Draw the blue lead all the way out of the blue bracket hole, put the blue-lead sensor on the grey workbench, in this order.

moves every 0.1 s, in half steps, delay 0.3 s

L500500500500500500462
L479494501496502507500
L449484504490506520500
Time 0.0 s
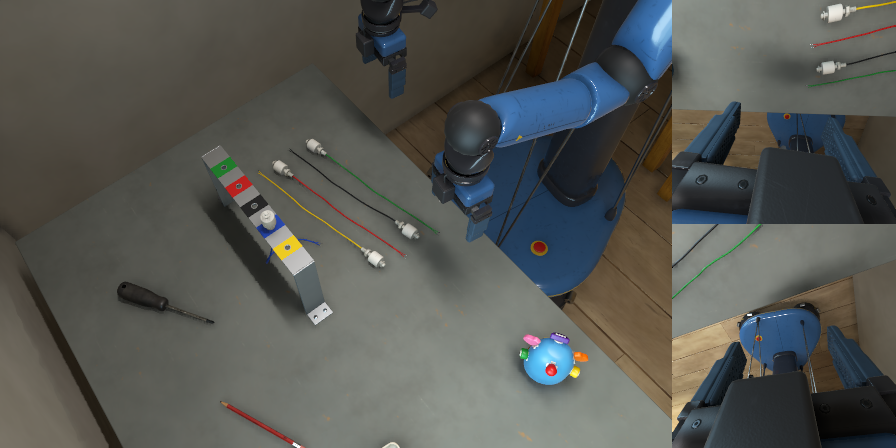C561 R507731459500600500454500589094e561695514 L535731381500600500454500589094e602694419

L428480505487508527500
L420480503487508531500
L418482504486508533500
L420482505486508533500
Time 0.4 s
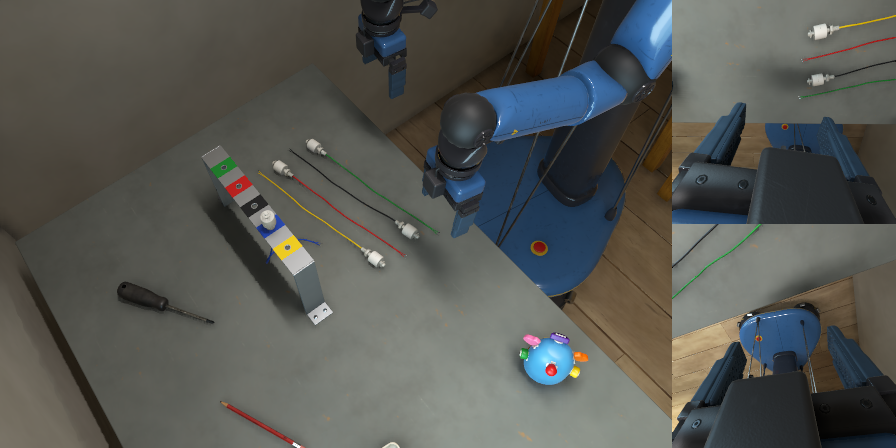C561 R507731459500600500454500589094e561695514 L527729381491599495457500590076e601694420

L420484503486508533500
L421486501488506534500
L423488502488504532500
L426490501488504534500
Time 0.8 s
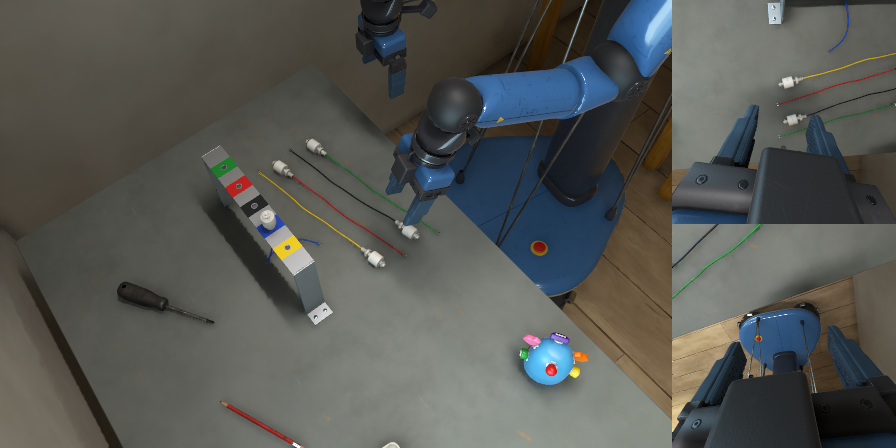C561 R507731459500600500454500589094e561695514 L509725382467593486463500593056e599693421

L428492502488504534500
L430494501488504534500
L434494498488504534500
L438494498488502534500
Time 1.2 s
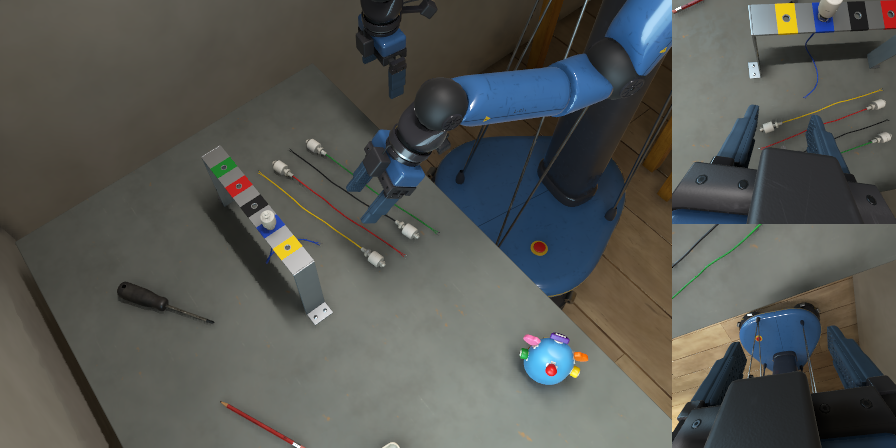C561 R507731459500600500454500589094e561695514 L492723382444581480466500594056e598693422

L441494497488502534500
L444496497489502535500
L448496497489500535500
L455498496489500535500
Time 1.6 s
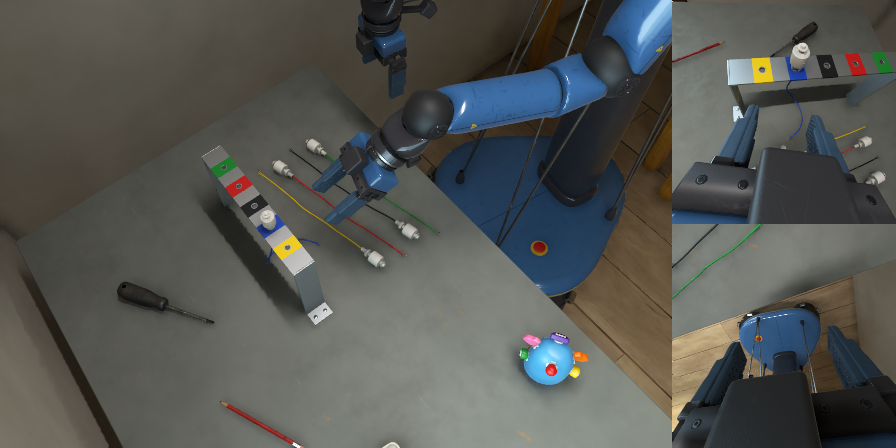C561 R507731459500600500454500589094e561695514 L478722382426562475468500595056e597693423

L462498495488502532500
L470498492489502530500
L480498495493500523500
hold
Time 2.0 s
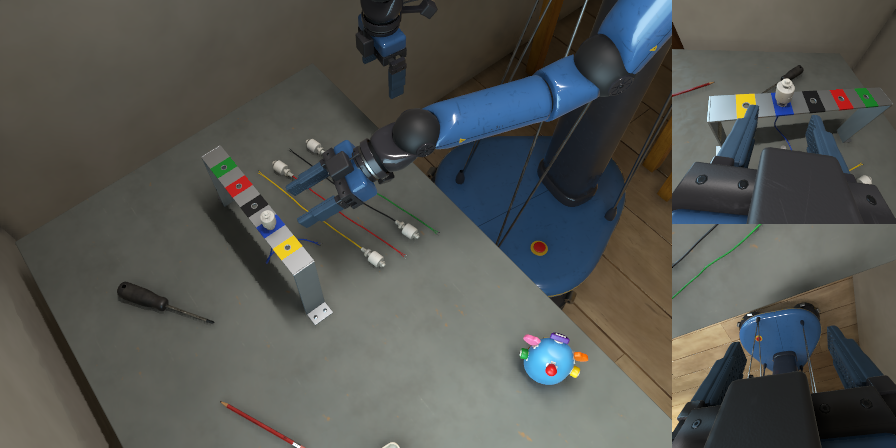C561 R507731459500600500454500589094e561695514 L465721381411536471469500595056e593692423

hold
hold
hold
L479506488500500500483
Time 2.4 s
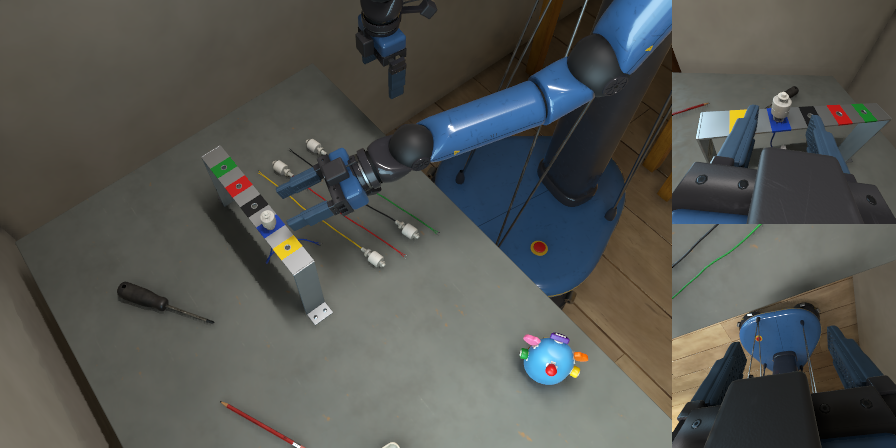C561 R507731459500600500454500589094e561695514 L463721380408526470469500595056e592691422

L458512477
L454512479
L464512487501498498500
L481504493
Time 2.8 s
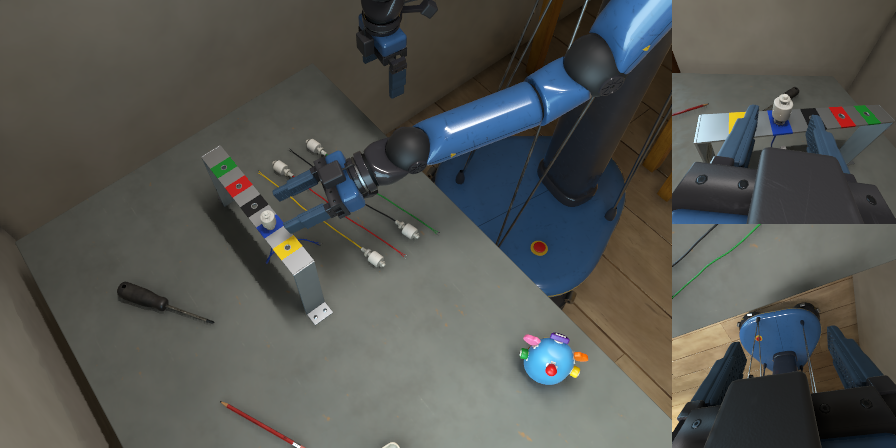C561 R507731459500600500454500589094e561695514 L460722379408525470469500595056e589690421

hold
hold
L504498502500500500461
hold
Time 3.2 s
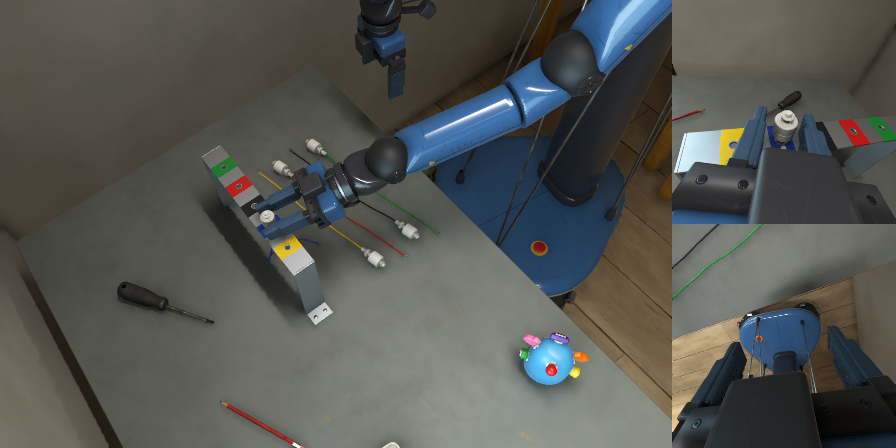C561 R507731459500600500454500589094e561695514 L453724376408526470468500595039e580685418

hold
hold
hold
hold
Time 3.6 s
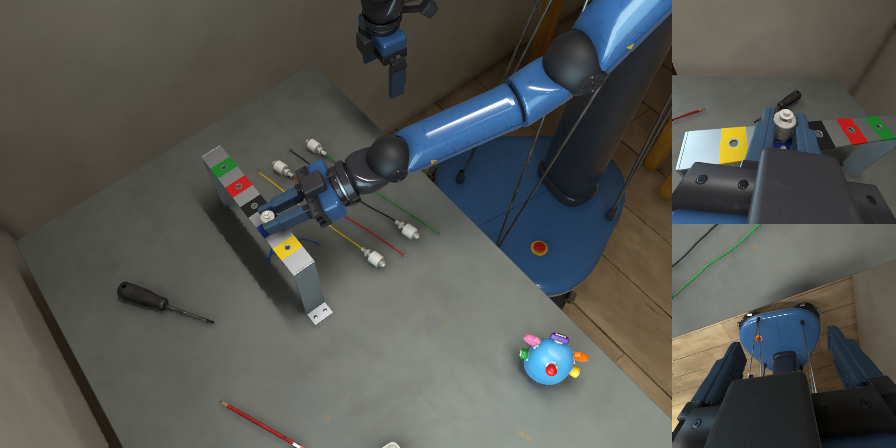C561 R507731459500600500454500589094e561695514 L454723376408526470468500595023e580685418

L499488497
L499472497
L501450498
L500436500
L500422500
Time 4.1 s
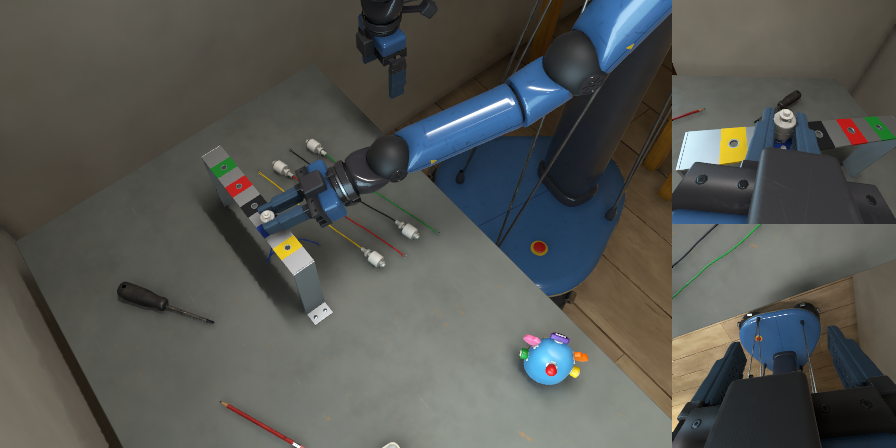C561 R507731459500600500454500589094e561695514 L454722376408526470468500595023e581685418

L500410500
L500402500
L499400502
L499400502500498500500
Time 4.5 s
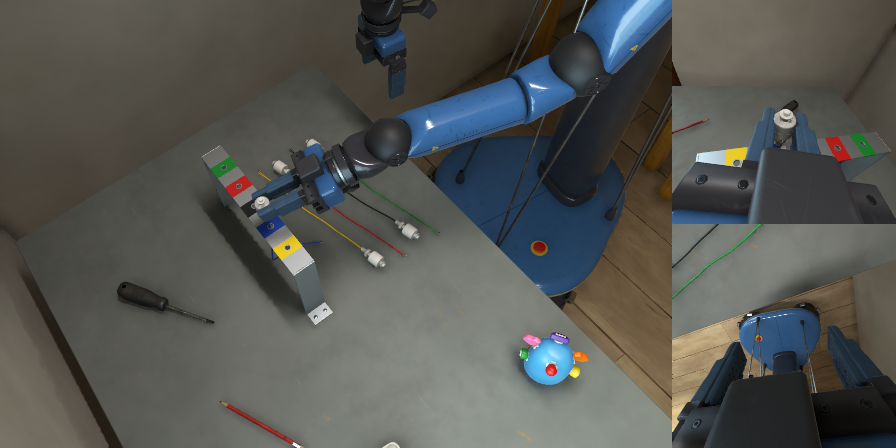C561 R507731459500600500454500589094e561695514 L454709376408526470468500595023e583686419

L500400500500494500500
L499402497498482499500
L499400497498470499500
L501400498499464502500
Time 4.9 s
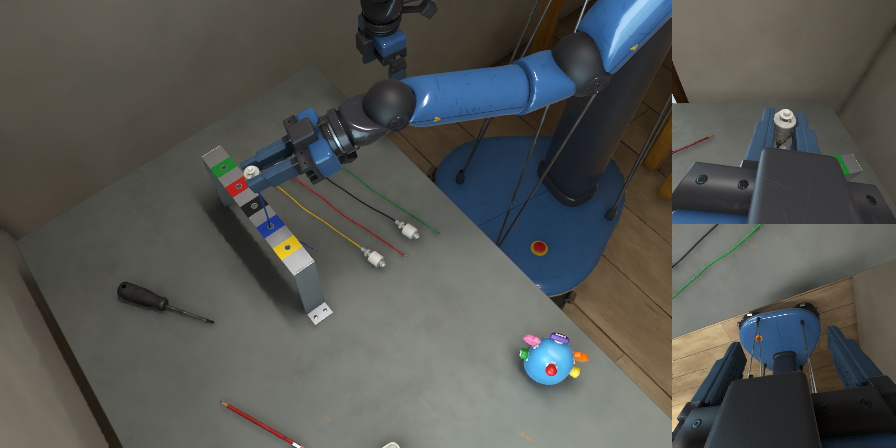C561 R507731459500600500454500589094e561695514 L454687376409526469468500595023e582686419

L501400498499464502500
L501402498500464500500
L504404497500464500500
L504416497500468500500
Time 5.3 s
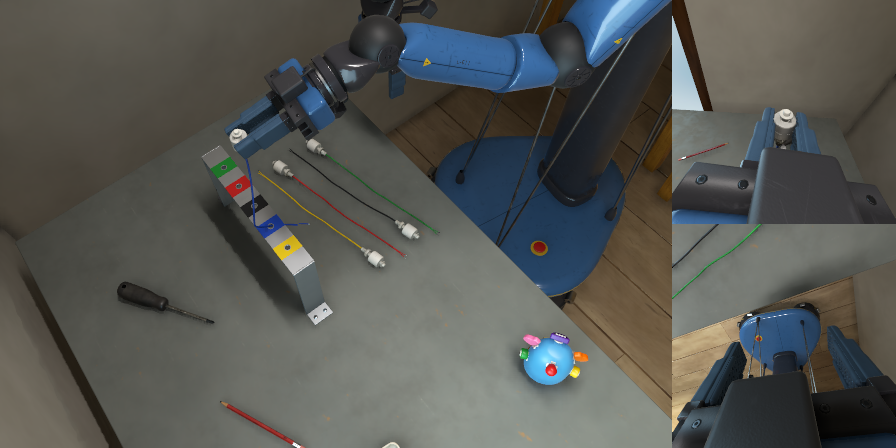C561 R507731459500600500454500589094e561695514 L454665376416526452450500587023e574682421

L501432498500476500500
L500460500500486500500
hold
hold
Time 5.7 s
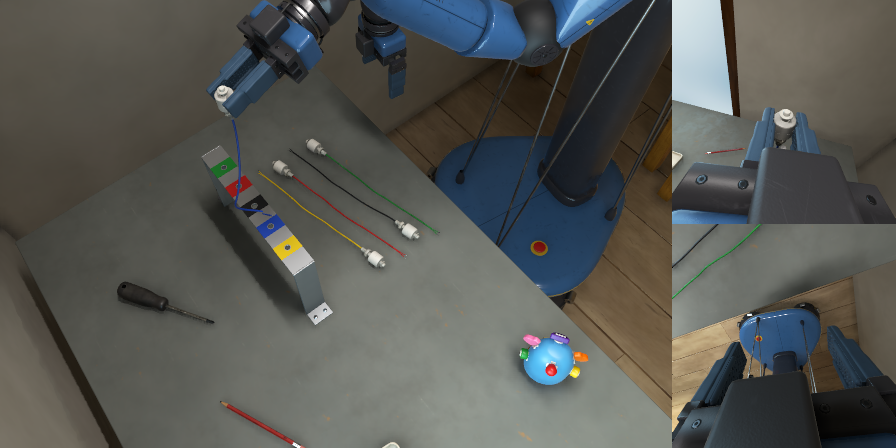C561 R507731459500600500454500589094e561695514 L454643375433526430428500569023e559670425

hold
hold
hold
hold
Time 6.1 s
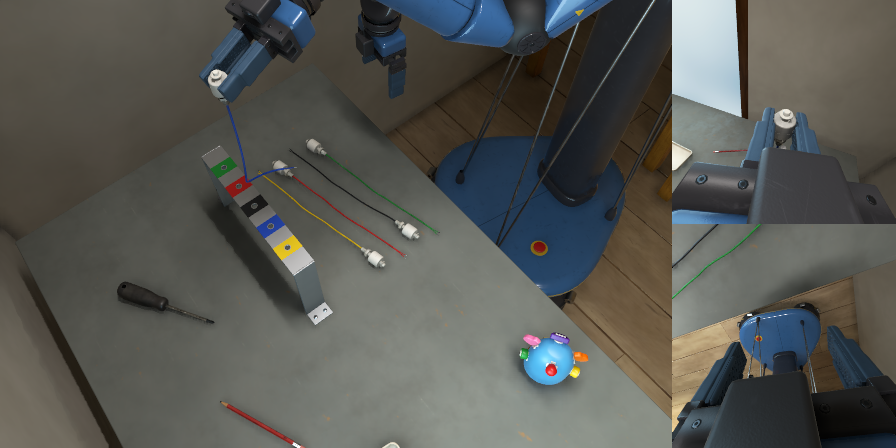C561 R507731459500600500454500589094e561695514 L454640375436526428425500566023e558668425

hold
hold
hold
hold
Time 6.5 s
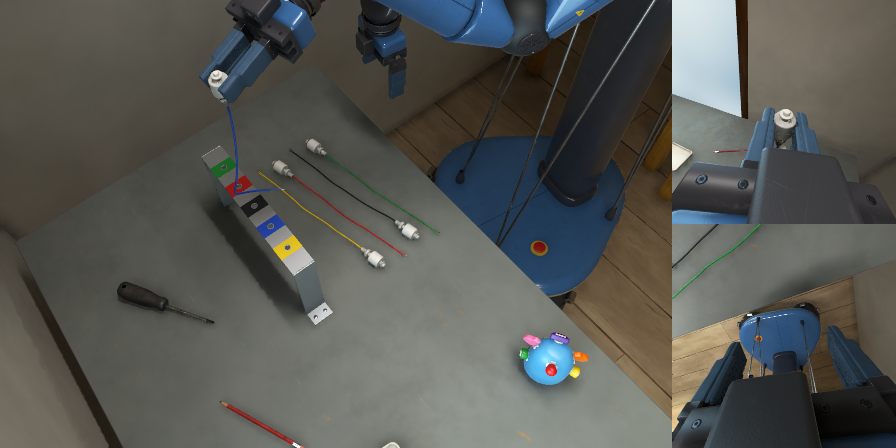C561 R507731459500600500454500589094e561695514 L454640375436526428425500566023e558668425

hold
L519496480504488497500
L537492458507476495500
L546494447510470494500
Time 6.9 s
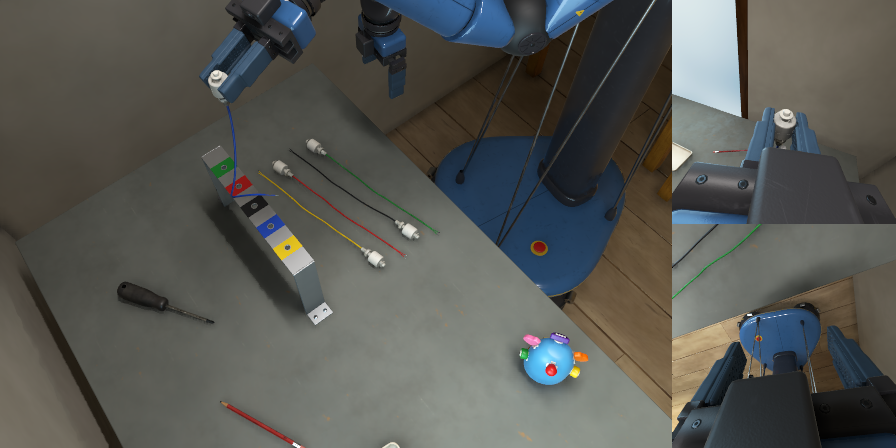C561 R507731459500600500454500589094e561695514 L454640375436526428425500567023e558668425

L552500445511468492500
L550508449513466491500
L548514453515466492500
L547520459516466495500
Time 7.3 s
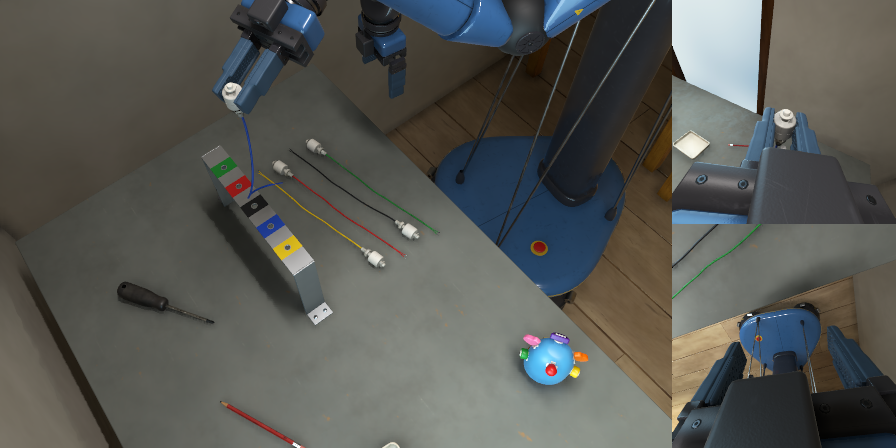C561 R507731459500600500454500589094e561695514 L461639367448531421416500555023e557666423

L547526463516466495500
L546534465518466496500
L545538469518466496500
L543544472519466498500
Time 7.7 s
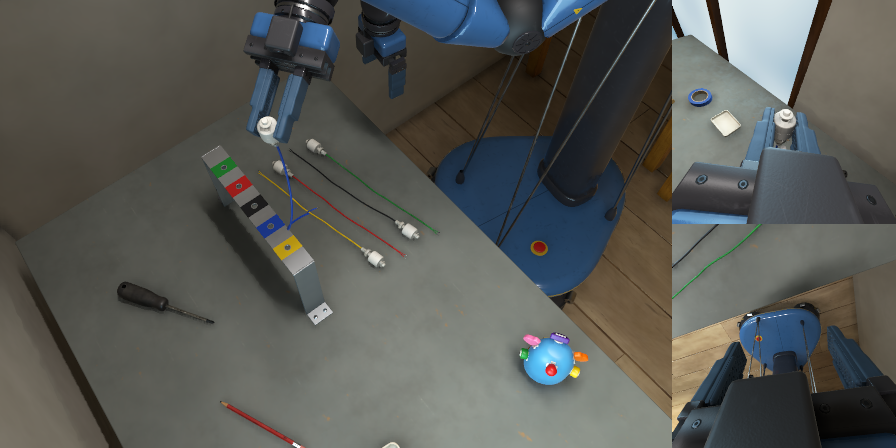C561 R507731459500600500454500589094e561695514 L472642357471543414405500532023e554662419

L541550476518468500500
L539552479518468500500
L538556481520468501500
L538560486519468503500
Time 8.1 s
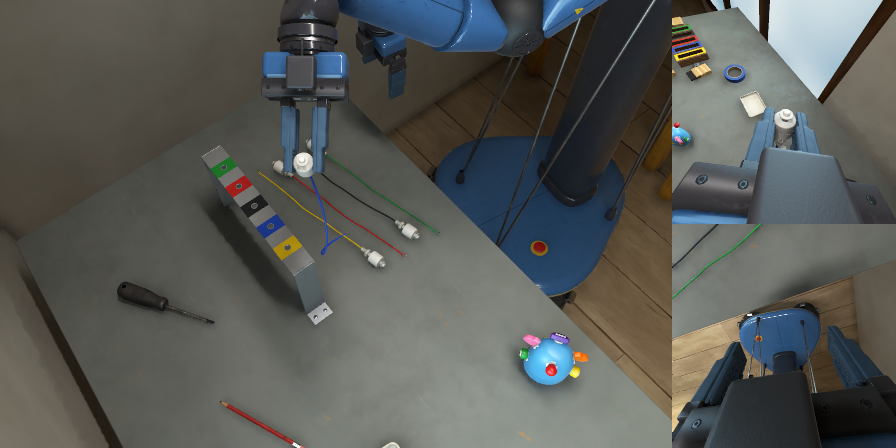C561 R507731459500600500454500589094e561695514 L482651349495555417400500506023e552658415

L538564487519468503500
L537568489520468505500
L536568491519468507500
L534572495519468507500
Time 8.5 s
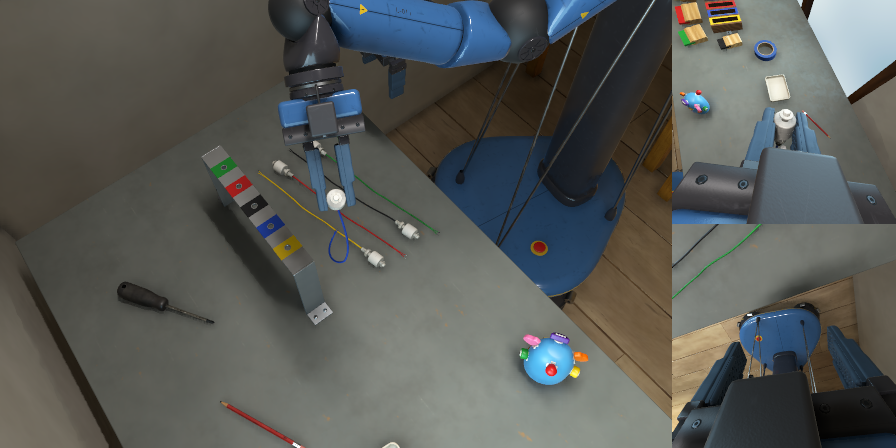C561 R507731459500600500454500589094e561695514 L490664345514566426402500481023e552657410

L533574496518468509500
L532576498517468511500
L531576500517468511500
L533578501514468512500
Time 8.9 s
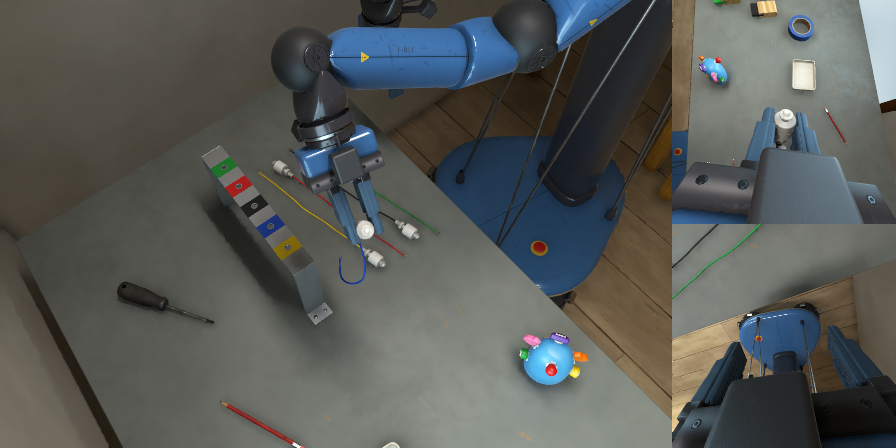C561 R507731459500600500454500589094e561695514 L498679343528577442410500457023e554656405

L532580503514468512500
L530580504515470514500
L529578505514470516500
L530580506513468515500
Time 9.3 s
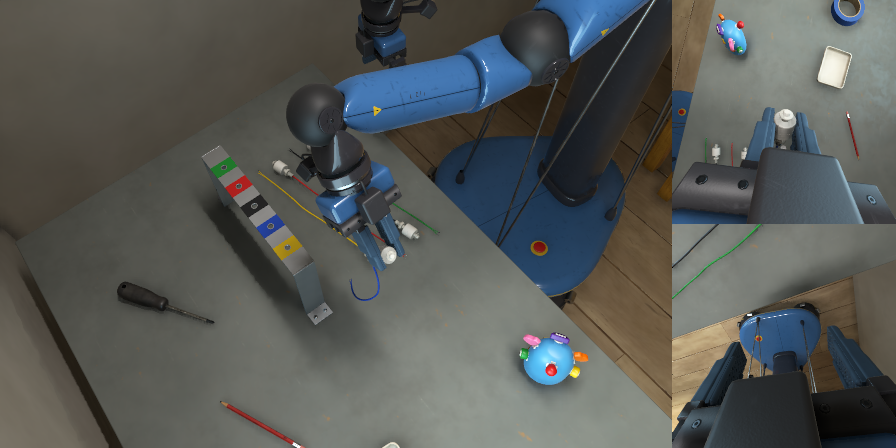C561 R507731459500600500454500589094e561695514 L505697343533585460423500436023e557658400

L528578507512468517500
L528578507511468519500
L528578507509470518500
L529576510509470518500
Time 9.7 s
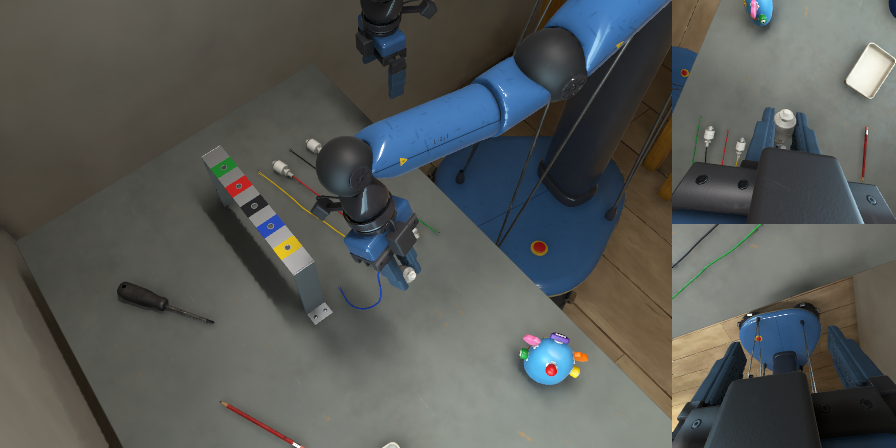C561 R507731459500600500454500589094e561695514 L513717344531593479444500417023e565664396

L529576510508468520500
L527574509505468521500
L527570509504470520500
L527568509503470521500
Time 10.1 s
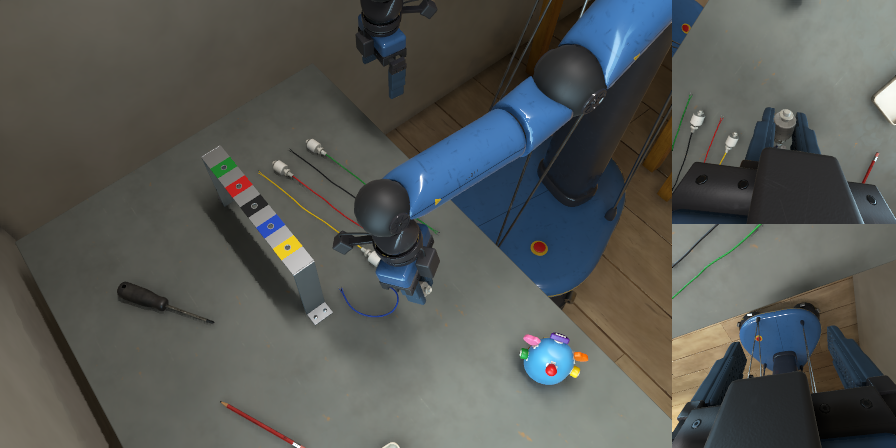C561 R507731459500600500454500589094e561695514 L519735346521598493465500406023e573672396

L527566509503468521500
L527564509501468521500
L527560509499470520500
L527554509499472520500
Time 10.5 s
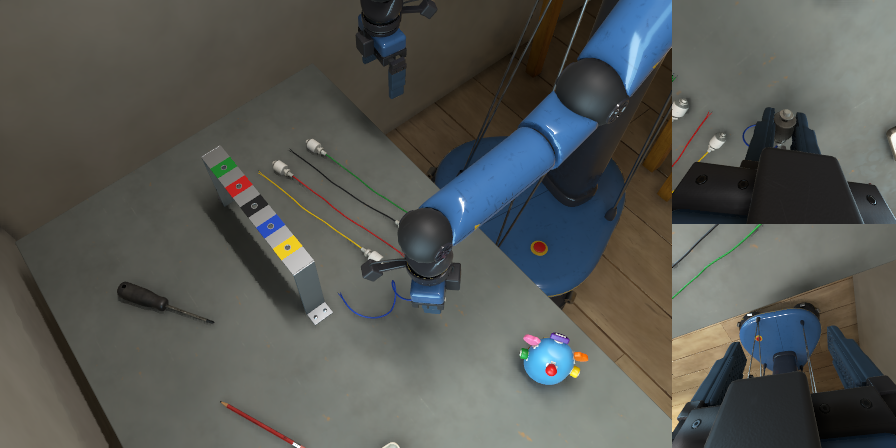C561 R507731459500600500454500589094e561695514 L525751348506600499489500401023e584680399

L524546505497474519500
L524542505498482513500
L523540507498490508500
L520532505
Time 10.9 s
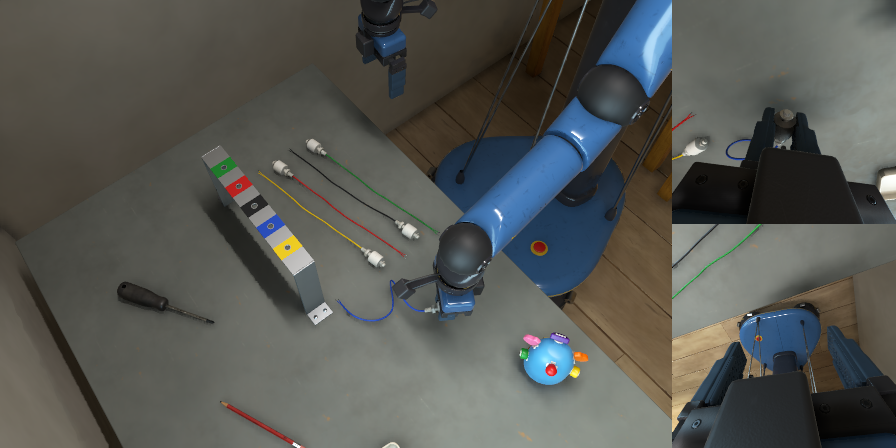C561 R507731459500600500454500589094e561695514 L531764350491600499512500401023e594687404

L518524504500498500500
L510512503
L503504499
hold
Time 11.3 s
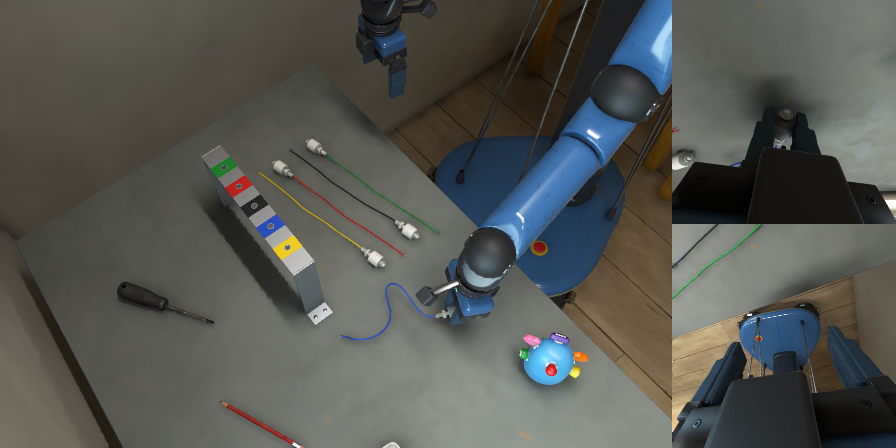C561 R507731459500600500454500589094e561695514 L535771351486599497519500402023e598689406

hold
hold
hold
hold
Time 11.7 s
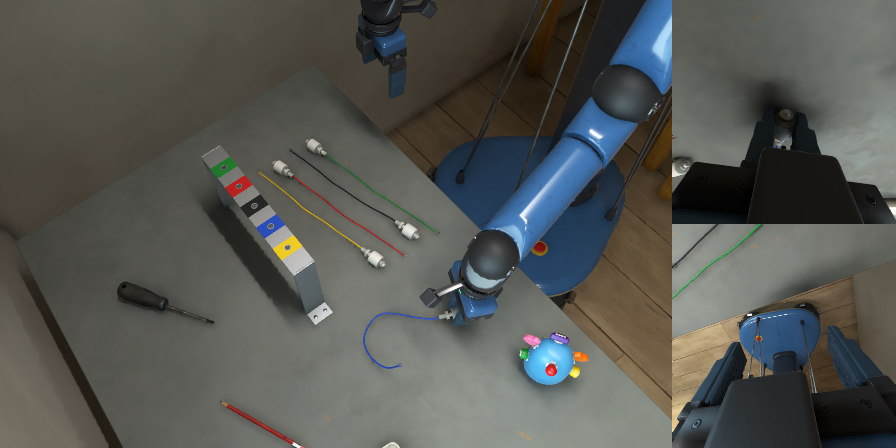C561 R507731459500600500454500589094e561695514 L536773351486599497519500402023e598690406

hold
hold
L500500500500500500529
hold
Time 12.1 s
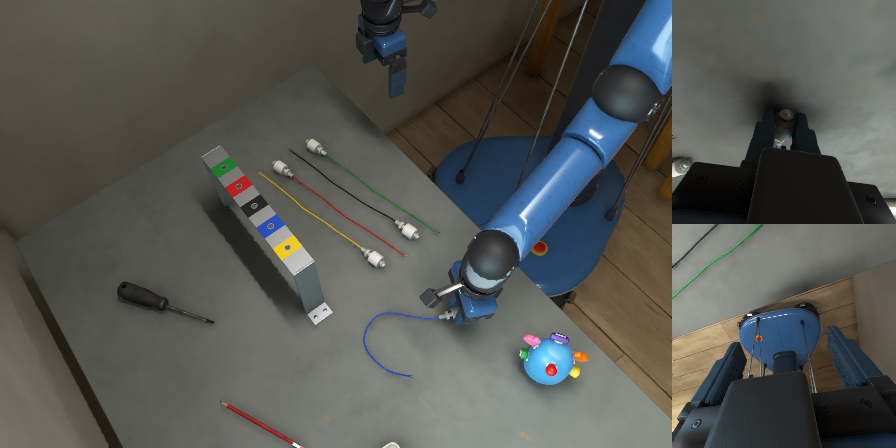C561 R507731459500600500454500589094e561695514 L536773351486599498519500402023e598690406

hold
hold
hold
hold
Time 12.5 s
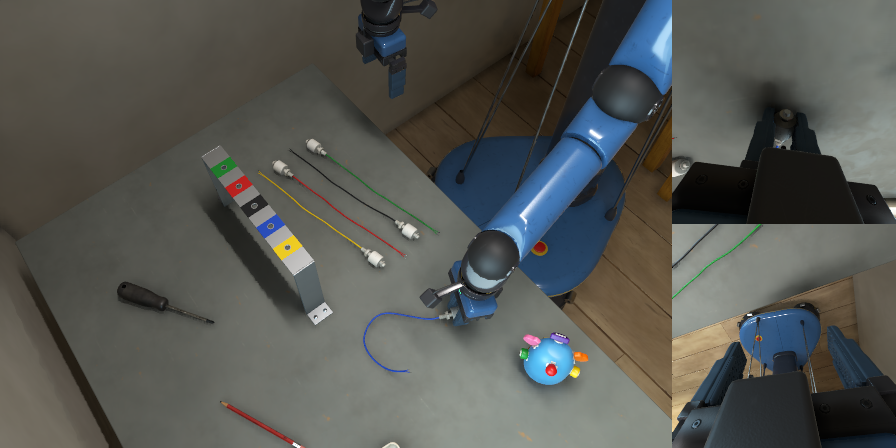C561 R507731459500600500454500589094e561695514 L536773351486599498519500402023e598690406

L500498500
L500478500
L502450501
L502430501
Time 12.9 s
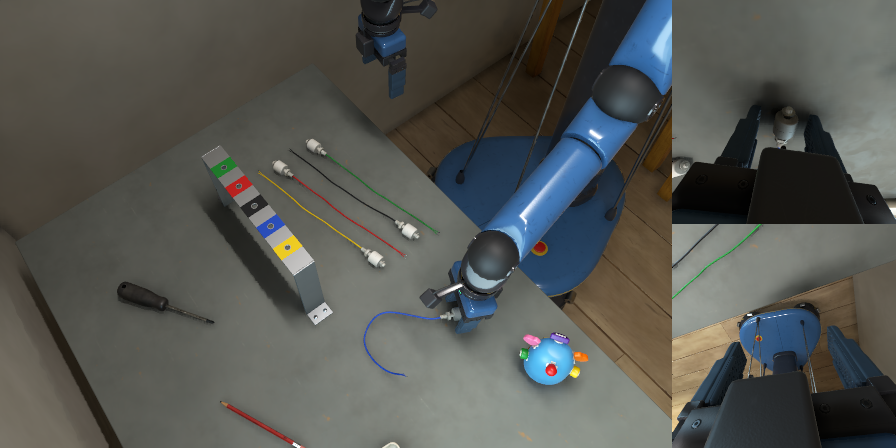C561 R507731459500600500454500589094e561695514 L536773351486599498519500402052e598690406

L502422501
L500418500
L499420502
L499426502
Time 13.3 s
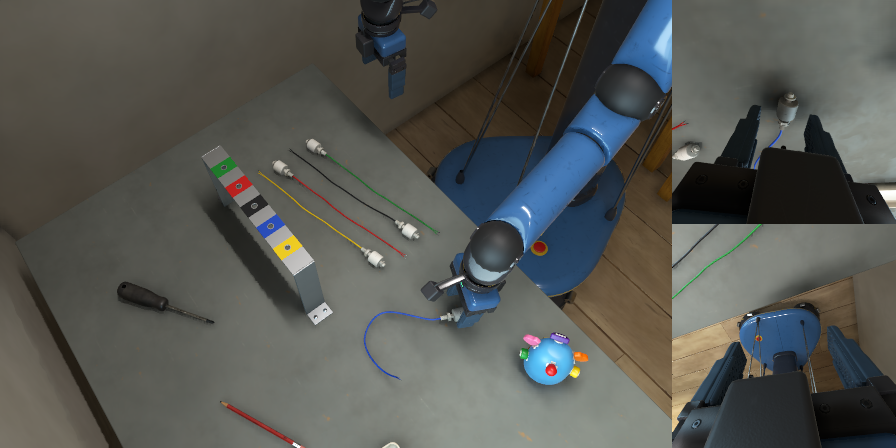C561 R507731459500600500454500589094e561695514 L536763351486599497519500402052e600691408

L500434500
L500458500
L502486501
L502498501
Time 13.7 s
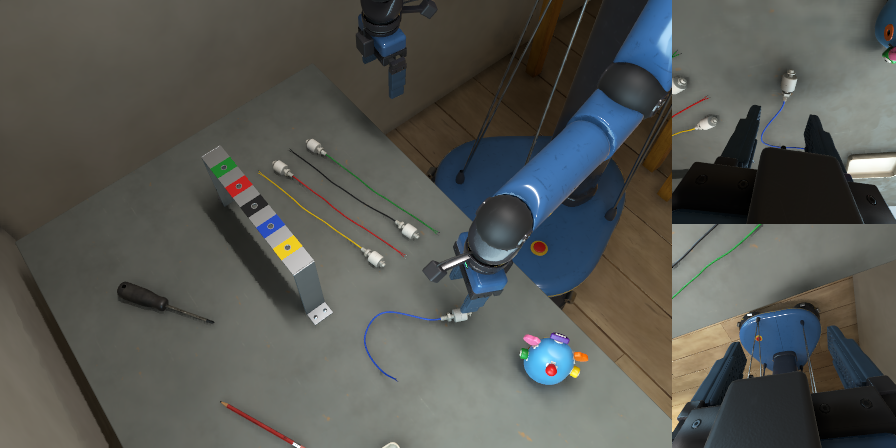C561 R507731459500600500454500589094e561695514 L536744351486599497519500402052e601691409

hold
hold
L500500500
hold
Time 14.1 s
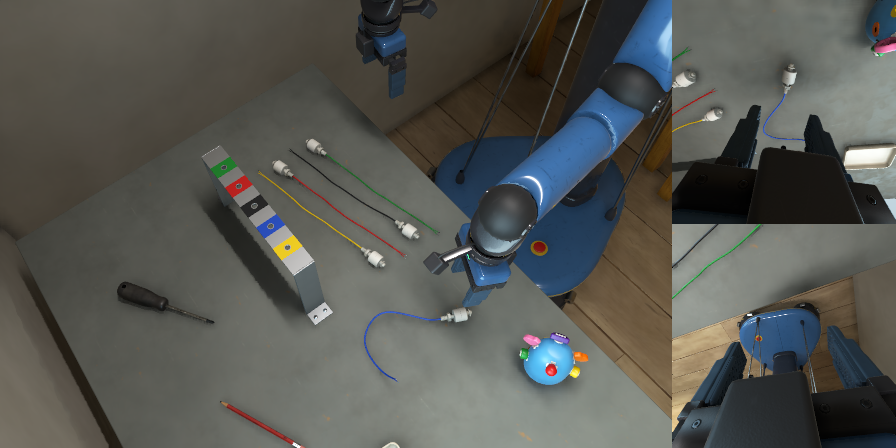C561 R507731459500600500454500589094e561695514 L536740351486599497519500402052e601691409

hold
hold
hold
hold
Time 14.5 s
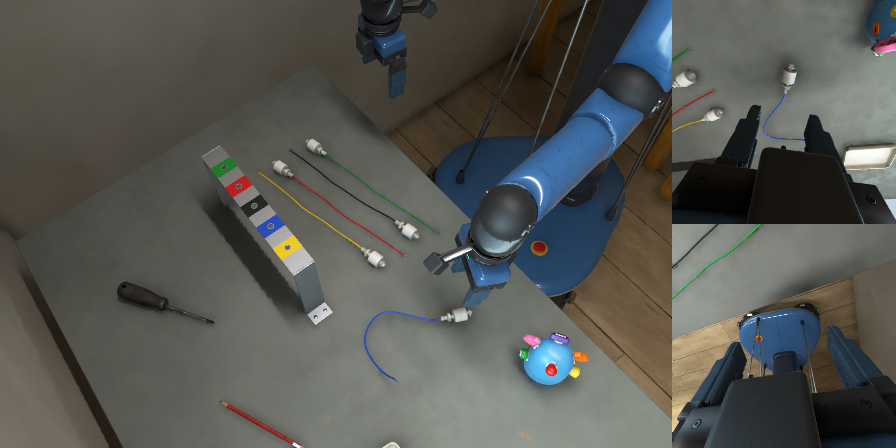C561 R507731459500600500454500589094e561695514 L536740351486599497519500402052e601691408

hold
hold
hold
hold
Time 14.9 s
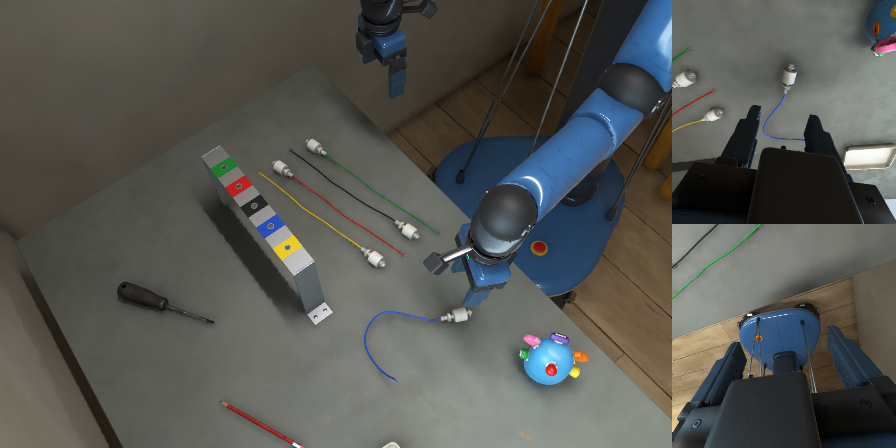C561 R507731459500600500454500589094e561695514 L536740351486599497519500402052e601691408

done
